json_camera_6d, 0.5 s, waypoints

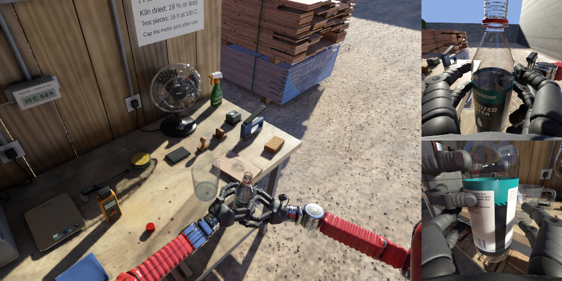R 126 239 972, -98 -13 15, 20 -62 75, 100, tips 18 -58 146, 18 58 146, -18 58 146, -18 -58 147. L 117 193 931, 72 -44 53, 69 47 -55, 66, tips 18 43 147, 18 -39 146, -18 -39 146, -18 42 147. Camera 1822, 0 -77 -64
{"right": {"position": [0.126, 0.239, 0.972], "rotation": [0.003, -0.770, -0.638, 0.202, -0.624, 0.755], "gripper": 0.100, "thumb": [0.018, -0.058, 0.146], "index": [0.018, 0.058, 0.146], "middle": [-0.018, 0.058, 0.146], "ring": [-0.018, -0.058, 0.147]}, "left": {"position": [0.117, 0.193, 0.931], "rotation": [0.006, -0.768, -0.640, 0.690, 0.467, -0.553], "gripper": 0.066, "thumb": [0.018, 0.043, 0.147], "index": [0.018, -0.039, 0.146], "middle": [-0.018, -0.039, 0.146], "ring": [-0.018, 0.042, 0.147]}}

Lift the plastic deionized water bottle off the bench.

{"right": {"position": [0.126, 0.239, 0.972], "rotation": [0.003, -0.770, -0.638, 0.203, -0.624, 0.754], "gripper": 0.085, "thumb": [0.018, -0.047, 0.147], "index": [0.018, 0.051, 0.146], "middle": [-0.018, 0.051, 0.146], "ring": [-0.018, -0.052, 0.147]}, "left": {"position": [0.116, 0.193, 0.930], "rotation": [0.008, -0.769, -0.640, 0.695, 0.464, -0.550], "gripper": 0.051, "thumb": [0.018, 0.031, 0.146], "index": [0.018, -0.015, 0.142], "middle": [-0.018, -0.015, 0.142], "ring": [-0.018, 0.015, 0.142]}}
